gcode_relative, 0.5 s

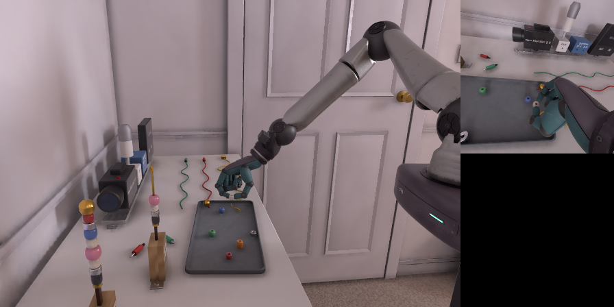R 508 -223 33, 14 40 -91, 94 -33 0, 3, tips 18 33 106, 19 58 108, 6 44 66, -10 42 59, -22 41 53. Base. Camera 507 572 401, 1 -96 -28, -100 -1 0

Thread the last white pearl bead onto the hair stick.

G91 G1 X40.4 Y68.9 Z83.3 A-0.1 B0.0 C11.8 S0.5
M100 (thumb) -0.5 2.0 -0.2
M100 (index) 0.3 -1.0 0.1
M100 (middle) 0.0 -0.1 -1.2
M100 (ring) 0.1 1.2 -2.5
M100 (little) 0.4 1.3 -2.0
